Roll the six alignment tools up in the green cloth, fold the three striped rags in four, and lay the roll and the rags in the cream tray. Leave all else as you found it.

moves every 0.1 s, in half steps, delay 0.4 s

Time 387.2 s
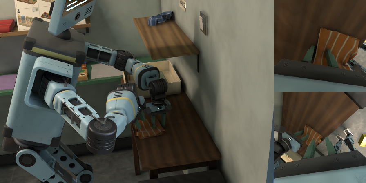C527 R487719599519592534452539421033e457670506 L506750638495600499405495469039e468684704

L494502499503500494496
L494500499503500490500
L496500500503500488496
L494500499506500487500
L496500500506500487495
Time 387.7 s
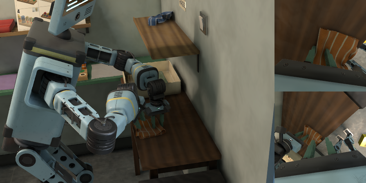C527 R487719599519592534452539421033e457670506 L505750637497600499405497468027e468684704

L494500499506500487500
L494500499504500486493
L494500499504500486500
L494502499505500489493
L492502497505500491500
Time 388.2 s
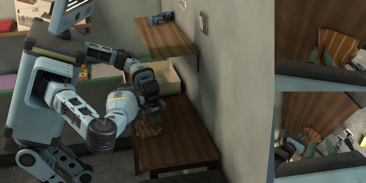C527 R487719599519592534452539421033e457670506 L504749637510599503406511469019e468684706

L492504497503500490494
L494504499503500492494
L494504501502500496494
hold
L498506500
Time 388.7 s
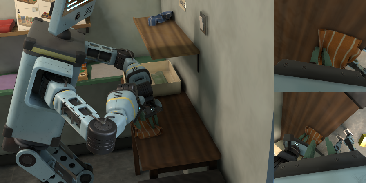C527 R487719599519592534452539421033e457670506 L502748636521598507407522470012e468684706

L498506500
hold
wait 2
L498502500498500500500
L498496500496498500500
L498486500494496499500
